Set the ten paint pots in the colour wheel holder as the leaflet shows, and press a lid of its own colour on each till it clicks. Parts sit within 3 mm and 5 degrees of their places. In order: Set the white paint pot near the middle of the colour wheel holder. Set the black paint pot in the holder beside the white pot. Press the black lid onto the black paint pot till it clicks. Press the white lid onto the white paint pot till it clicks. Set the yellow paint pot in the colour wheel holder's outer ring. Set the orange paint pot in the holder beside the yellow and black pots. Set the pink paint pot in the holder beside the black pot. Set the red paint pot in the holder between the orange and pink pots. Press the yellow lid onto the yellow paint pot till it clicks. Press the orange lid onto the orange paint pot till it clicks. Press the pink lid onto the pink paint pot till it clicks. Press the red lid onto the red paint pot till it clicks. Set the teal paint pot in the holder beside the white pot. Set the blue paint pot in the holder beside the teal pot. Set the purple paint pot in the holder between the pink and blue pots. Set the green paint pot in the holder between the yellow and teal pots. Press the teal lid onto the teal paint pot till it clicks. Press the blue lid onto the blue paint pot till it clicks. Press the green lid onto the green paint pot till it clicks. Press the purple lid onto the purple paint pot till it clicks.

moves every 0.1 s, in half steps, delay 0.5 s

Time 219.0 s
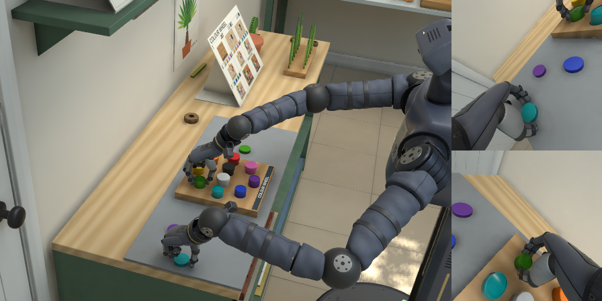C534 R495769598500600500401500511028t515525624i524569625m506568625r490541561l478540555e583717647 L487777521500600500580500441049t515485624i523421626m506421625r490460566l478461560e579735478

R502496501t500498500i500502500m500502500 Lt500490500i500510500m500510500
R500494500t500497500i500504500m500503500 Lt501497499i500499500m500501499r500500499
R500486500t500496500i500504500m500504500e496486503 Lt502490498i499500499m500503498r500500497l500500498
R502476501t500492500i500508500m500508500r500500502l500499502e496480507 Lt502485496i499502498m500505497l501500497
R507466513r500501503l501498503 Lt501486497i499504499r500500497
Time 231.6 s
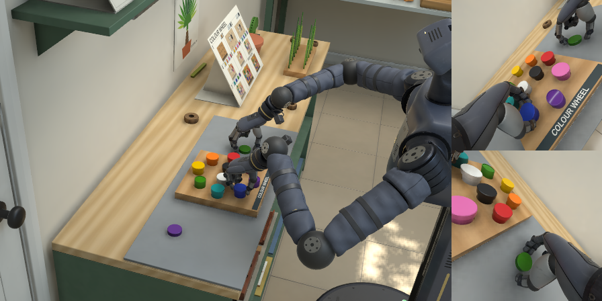C534 R533777659500600500400500493049t515514624i523579625m506578625r490541566l479539559e623720707 L527767590500600500581500441033t514478624i524432625m505429625r490458556l478458551e569746503

hold
L500502500
L500500500
Ri501500500
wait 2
Rt499503500i500499500m500499500 Lt505460485i496521493m500520492
Rt499510500i500491500m500491500 Lt502480495i498510497m500510497
Rt500512500i500488500m500488500 Lt500501500i501500500m501500500
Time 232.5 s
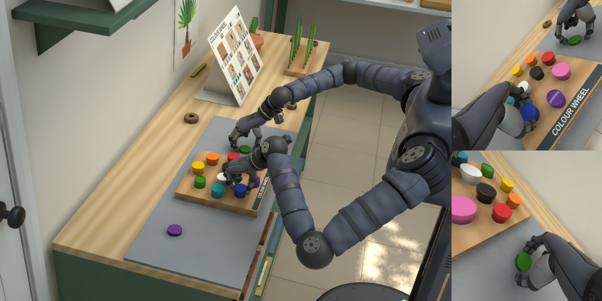C534 R533777660500600500400500493050t515514624i523579625m506579625r490541566l479539559e623720707 L527767590500600500581500441033t514478624i525432626m505429625r490458556l478458551e569746503

Rt500512500i500488500m500488500 Lt500501500i500498500m500498500
Rt500502500i499499500m500499500 Lt500502500i500497500m500497500
R498502499t500508498i499499499m500499499 Lt500503500i500496500m500497500
Rt501514497i499496498m500497498r500500497l500500498 Lt501508499i500492500m500492500r500501502l500501501
Rt501517496i499493498m500494497l501500497 Lt501506500i499493500m501493500r500501504l500501503
Rt501515497r500500497 Lt501503500m501497500r500503505l501503504
Rt501516497i499492499m499492498r500500497l501501497 Lt500499501m501501500r500501506l501501505
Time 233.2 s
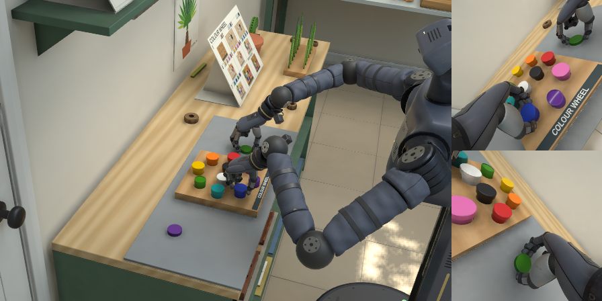C534 R533777660500600500400500494037t515518625i525570626m507570626r490541566l479539559e623720707 L527767590500600500581500441037t514481624i526430626m505428625r490458556l478458551e569746503

Lt500498500
Rr500500497l500500498 Lr500499503l500500503
Rm500493498r500500497l500500498 Lr500500502
L500504500r500500502l500500502
Rr499501497l500501498 L500508500
